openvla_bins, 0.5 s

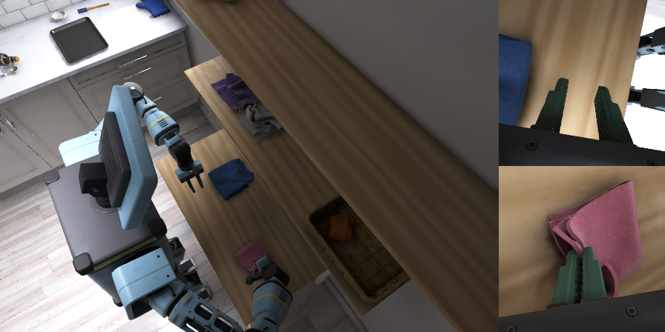R 39 423 1358, -29 10 95, -46 -88 -5, 4. L -235 98 1452, 26 78 57, -85 47 -26, 31. Base. Camera 2236, -1 -50 -87

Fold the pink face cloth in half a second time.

130 132 132 151 122 151 5 128 128 128 128 128 128 71 128 128 128
